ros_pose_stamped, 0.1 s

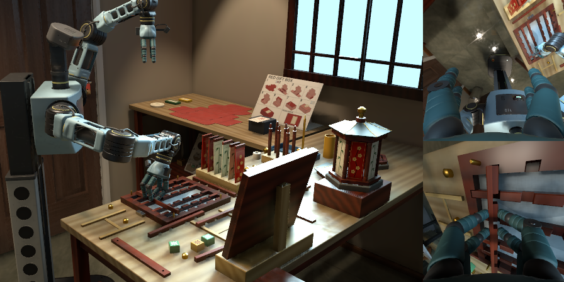R 377 -249 37, -34 -28 -90, 76 48 -44, 10, tips 18 -13 130, 19 13 130, -19 13 130, -19 -13 130. L 397 114 503, 0 0 -100, 0 -100 0, 112, tips 19 66 131, 19 -66 131, -19 -66 131, -19 66 131. Base. Camera 303 -1849 765, 17 94 -30, 98 -18 2
right_pose: {position: {x: 0.3772, y: -0.2493, z: 0.0366}, orientation: {x: -0.466, y: -0.855, z: 0.210, w: 0.086}}
right_gripper: {position: 0.0101}
right_thumb: {thumb_x: 0.0184, thumb_y: -0.0135, thumb_z: 0.1297}
right_index: {index_x: 0.0186, index_y: 0.0129, index_z: 0.1301}
right_middle: {middle_x: -0.0186, middle_y: 0.0132, middle_z: 0.1302}
right_ring: {ring_x: -0.0186, ring_y: -0.0132, ring_z: 0.1298}
left_pose: {position: {x: 0.3965, y: 0.1141, z: 0.5031}, orientation: {x: -1.000, y: 0.000, z: 0.001, w: 0.001}}
left_gripper: {position: 0.1117}
left_thumb: {thumb_x: 0.0186, thumb_y: 0.0661, thumb_z: 0.1310}
left_index: {index_x: 0.0186, index_y: -0.0661, index_z: 0.1310}
left_middle: {middle_x: -0.0186, middle_y: -0.0661, middle_z: 0.1310}
left_ring: {ring_x: -0.0186, ring_y: 0.0661, ring_z: 0.1310}
base: {forward: 0.0000, left: 0.0000, turn_left: 0.000}

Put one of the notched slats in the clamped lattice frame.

right_pose: {position: {x: 0.3749, y: -0.2467, z: 0.0337}, orientation: {x: -0.467, y: -0.854, z: 0.212, w: 0.090}}
right_gripper: {position: 0.0000}
right_thumb: {thumb_x: 0.0184, thumb_y: -0.0006, thumb_z: 0.1239}
right_index: {index_x: 0.0186, index_y: -0.0077, index_z: 0.1200}
right_middle: {middle_x: -0.0186, middle_y: -0.0068, middle_z: 0.1202}
right_ring: {ring_x: -0.0186, ring_y: 0.0067, ring_z: 0.1204}
left_pose: {position: {x: 0.3958, y: 0.1142, z: 0.5034}, orientation: {x: -1.000, y: 0.000, z: 0.001, w: 0.000}}
base: {forward: 0.0001, left: 0.0001, turn_left: 0.000}
